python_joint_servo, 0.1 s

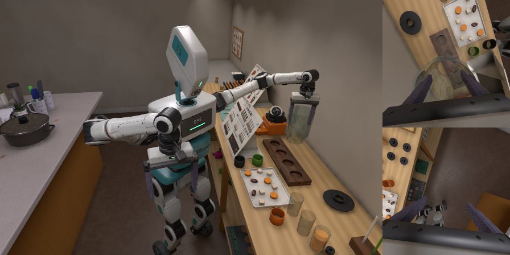R joints 146 52 -121 84 -60 109 -127, 430 -360 362, 0 0 -100, -42 -91 0, 128. L joints 135 71 -115 81 -79 110 138, 420 500 278, 0 0 -100, -79 -62 0, 90. Torso joints 388. Base. Camera 899 -671 932, -66 55 -51, 65 76 -2
right.servo_j([2.546, 0.909, -2.115, 1.469, -1.045, 1.897, -2.223])
right.gripper.move(0.128)
left.servo_j([2.356, 1.231, -2.004, 1.420, -1.371, 1.922, 2.407])
left.gripper.move(0.090)
torso.move(0.388)
base.move(0.000, 0.000, 0.000)

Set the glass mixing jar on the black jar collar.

right.servo_j([2.547, 0.912, -2.115, 1.471, -1.046, 1.896, -2.224])
left.servo_j([2.360, 1.227, -2.002, 1.420, -1.371, 1.929, 2.410])
left.gripper.move(0.105)
base.move(0.000, 0.000, 0.025)
